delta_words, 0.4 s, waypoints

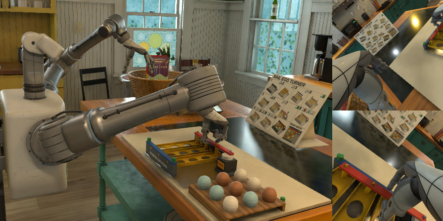R 196 471 1266, -4 100 0, 89 4 45, 15, tips 16 29 122, 17 73 123, 7 47 78, -11 44 70. L -117 266 1613, 0 100 0, -99 0 -12, 104, tips 9 10 133, 25 -112 135, 6 -113 135, -11 -113 131. Base. Camera 561, 1 27 96, 100 -4 0

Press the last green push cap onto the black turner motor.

R up 13 away 1 close 1t500499500i500499500m500499502r500500501 L right 0 tipaway 0 B500500500
